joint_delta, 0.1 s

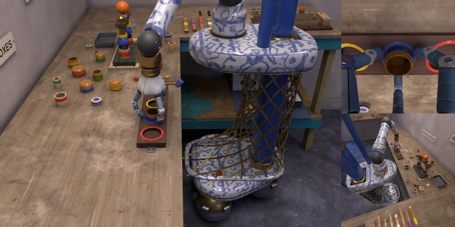R joints -59 55 -3 77 3 49 -4, 361 475 876, 0 0 -100, 50 87 0, 63, tips 0 -39 146, 34 20 146, -34 20 146. Torso joints 591. Base. Camera 271 1449 1517, 3 -83 -55, -100 -2 -2

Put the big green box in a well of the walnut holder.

R500498500500500502500504t500497500i502501500m498500500 B500500500
